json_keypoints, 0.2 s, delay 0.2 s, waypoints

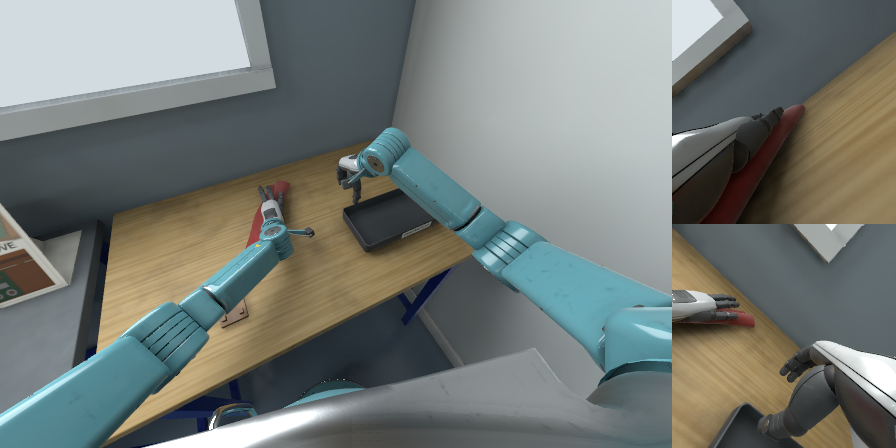R 592 -147 952, 5 1 -100, 97 23 5, 64, tips 15 7 124, 21 86 126, 4 86 125. L 648 73 818, 48 2 -88, -85 -25 -47, 31, tips 57 -103 75, 26 -143 97, 4 -154 102. Base. Head -12 52. Camera 125 -15 1409, 61 -12 -78, -20 -98 0
{"right": {"points": [585.6, -148.7, 1071.9, 551.1, -156.9, 949.9, 632.7, -138.0, 954.4], "thumb": [14.9, 7.1, 124.5], "index": [21.3, 86.2, 125.6], "middle": [3.7, 86.0, 125.0]}, "left": {"points": [590.0, 71.0, 923.7, 626.1, 67.1, 806.5, 669.1, 79.6, 830.4], "thumb": [57.5, -102.8, 75.2], "index": [26.4, -143.5, 96.7], "middle": [4.2, -153.7, 101.5]}, "base": [0.0, 0.0, 0.000], "head": [-0.202, 0.900]}

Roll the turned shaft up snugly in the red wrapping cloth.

{"right": {"points": [586.4, -148.5, 1072.4, 552.0, -156.6, 950.4, 633.3, -137.7, 954.8], "thumb": [15.1, 7.5, 124.3], "index": [21.4, 86.2, 125.3], "middle": [3.7, 86.1, 125.0]}, "left": {"points": [603.3, 79.0, 954.5, 638.0, 75.0, 837.0, 680.8, 87.3, 859.9], "thumb": [54.4, -103.3, 75.2], "index": [26.4, -143.0, 97.0], "middle": [4.0, -152.7, 102.3]}, "base": [-0.1, -0.2, 0.000]}
